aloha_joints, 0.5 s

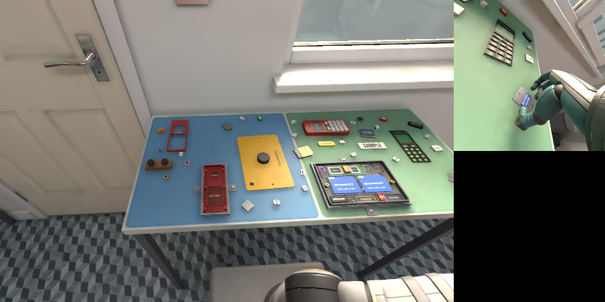R joints 100 62 69 62 -47 51 -15, 346 -524 805, 0 0 -100, 84 -55 0, 27, tips 13 12 90, 13 66 91, 5 36 62. Torso joints 356. Base. Head -3 48. Camera 18 153 1327, 67 -4 -74, -5 -100 0
[1.753, 1.079, 1.210, 1.085, -0.822, 0.882, -0.256, 0.33, 0.013, 0.012, 0.090, 0.013, 0.066, 0.091, 0.005, 0.036, 0.062, 0.356, 0.000, 0.000, 0.000, -0.053, 0.839]

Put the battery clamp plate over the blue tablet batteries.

[1.758, 1.086, 1.201, 1.100, -0.824, 0.863, -0.255, 0.33, 0.013, 0.012, 0.090, 0.013, 0.066, 0.091, 0.005, 0.037, 0.062, 0.356, 0.000, 0.000, 0.000, -0.056, 0.839]
